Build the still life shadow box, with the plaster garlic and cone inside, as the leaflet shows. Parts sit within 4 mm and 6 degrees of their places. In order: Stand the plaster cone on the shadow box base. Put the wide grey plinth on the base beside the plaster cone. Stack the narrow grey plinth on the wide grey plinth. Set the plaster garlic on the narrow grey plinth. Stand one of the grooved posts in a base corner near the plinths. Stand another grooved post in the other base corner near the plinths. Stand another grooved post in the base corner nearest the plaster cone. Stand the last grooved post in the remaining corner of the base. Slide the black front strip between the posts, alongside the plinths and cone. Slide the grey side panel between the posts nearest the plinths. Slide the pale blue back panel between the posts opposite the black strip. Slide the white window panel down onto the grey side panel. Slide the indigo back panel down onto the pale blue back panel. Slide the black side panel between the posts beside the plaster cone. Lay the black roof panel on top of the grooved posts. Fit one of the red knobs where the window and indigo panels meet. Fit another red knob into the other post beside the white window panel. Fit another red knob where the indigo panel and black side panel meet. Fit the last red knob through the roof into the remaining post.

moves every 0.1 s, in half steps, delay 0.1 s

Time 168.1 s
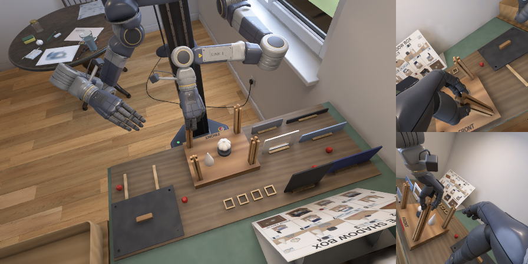C553 R427639368541591498573466440096t515488623i521606624m504606625r487607622l472604602e372660429 L471659374489599504472493596018t515470624i524438626m506438625r490458556l478459551e548618412

L473502519492500485500e457482484
L486502512494500492500
hold
hold
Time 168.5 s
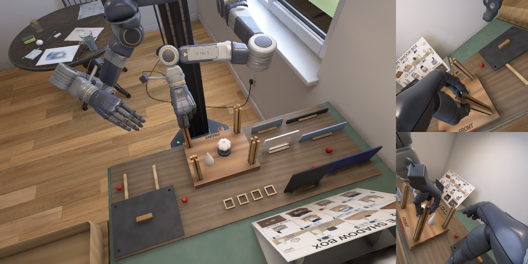C553 R427639368541591498573466440096t515488623i521606624m504606625r487607622l472604602e372660429 L466660377498600499471500596018t514470624i524438626m506438625r489457556l478459551e538615408

hold
hold
hold
L501510504
L501524503
